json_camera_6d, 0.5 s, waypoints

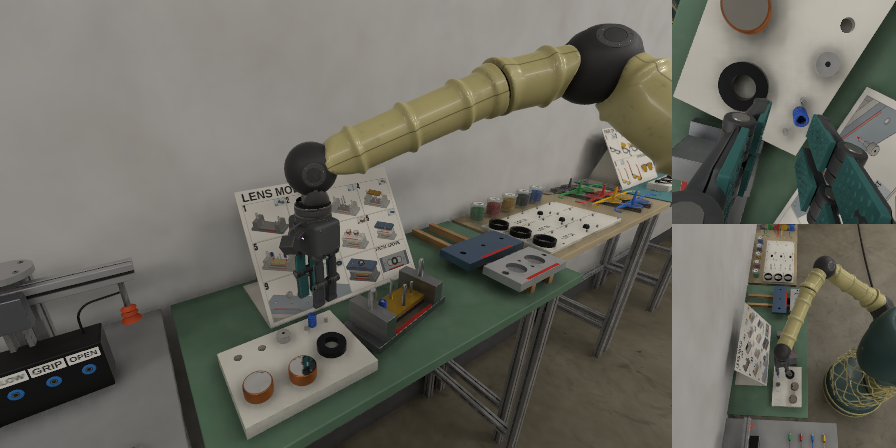R -36 124 625, 2 92 38, -69 -27 68, 33. Camera 475, -2 -92 -38
{"arm": {"position": [-0.036, 0.124, 0.625], "rotation": [-0.726, 0.276, -0.630, -0.688, -0.266, 0.676], "gripper": 0.033}}

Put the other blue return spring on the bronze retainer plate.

{"arm": {"position": [-0.060, 0.145, 0.638], "rotation": [-0.727, 0.273, -0.630, -0.687, -0.269, 0.675], "gripper": 0.033}}
